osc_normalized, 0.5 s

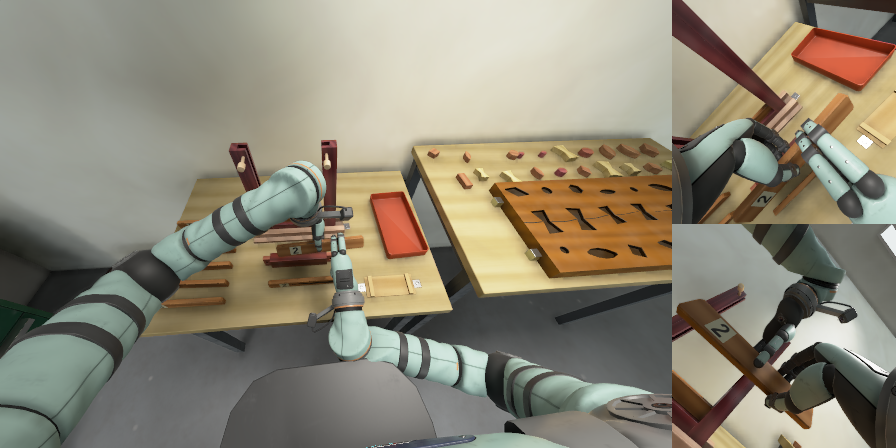R 420 -47 888, 91 -2 -42, 42 -1 91, 25, tips 12 23 106, 18 60 107, 4 61 107. L 426 -6 891, -41 -4 -91, -91 6 41, 7, tips 14 -31 104, 19 -51 104, 4 -50 102. Base. Camera 147 -9 1344, 59 -8 -80, -11 -99 2

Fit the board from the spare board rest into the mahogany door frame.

[-0.003, 0.000, 0.002, 0.000, 0.000, 0.000, 0.30, 0.001, -0.122, 0.029, 0.003, 0.059, 0.008, -0.003, 0.076, 0.018, 0.000, 0.000, 0.000, 0.000, 0.000, 0.000, 1.00, 0.000, 0.000, 0.000, 0.000, 0.000, 0.000, 0.000, 0.000, 0.000, 0.000, 0.000, 0.000]
